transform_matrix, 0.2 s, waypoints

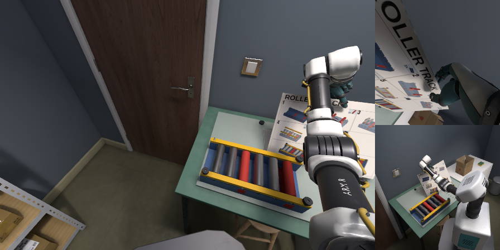R 446 -723 272, -46 -50 -73, 86 -46 -23, 34, tips 15 22 125, 24 71 125, 6 71 125, -10 41 65, -22 39 58. Base. Camera 72 -23 653, 69 -14 -71, -20 -98 0
matrix: 0.226 0.857 -0.463 0.446 0.731 -0.463 -0.501 -0.723 -0.644 -0.226 -0.731 0.272; gripper: 0.034; thumb: 0.015 0.022 0.125; index: 0.024 0.071 0.125; middle: 0.006 0.071 0.125; ring: -0.010 0.041 0.065; little: -0.022 0.039 0.058
base: 0.000 0.000 0.000

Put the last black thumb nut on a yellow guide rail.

matrix: 0.224 0.858 -0.462 0.453 0.731 -0.462 -0.503 -0.727 -0.645 -0.225 -0.731 0.288; thumb: 0.015 0.021 0.124; middle: 0.006 0.072 0.125; ring: -0.010 0.040 0.066; little: -0.021 0.039 0.060
